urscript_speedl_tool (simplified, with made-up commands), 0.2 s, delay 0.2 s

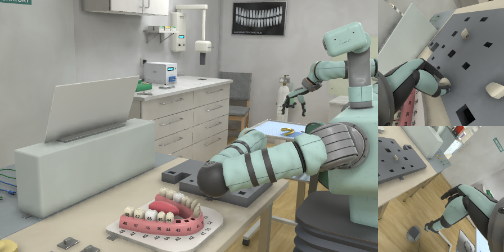R 436 310 1605, 1 100 0, -91 1 42, 48, tips 13 -2 104, 13 80 105, 5 37 62. L 135 508 1290, 0 100 0, 85 0 -53, 10, tips 13 -24 104, 13 -55 105, 5 -37 62. Base. Camera 556, 1 23 97, 100 -2 0

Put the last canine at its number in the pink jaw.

right: speedl(in_tool([0.000, 0.000, 0.000, 0.00, 0.00, 0.00]), a=5)
right: rq_move(103)
right: set_thumb([0.000, 0.000, 0.000])
right: set_index([0.000, 0.000, 0.000])
right: set_middle([0.000, 0.000, 0.000])
left: speedl(in_tool([-0.004, 0.002, -0.114, 0.00, 0.00, 0.00]), a=5)
left: rq_move(255)
left: set_thumb([0.000, -0.020, -0.010])
left: set_index([0.000, 0.022, -0.011])
left: set_middle([0.000, 0.000, 0.000])
set_base([0.000, 0.000, 0.00])
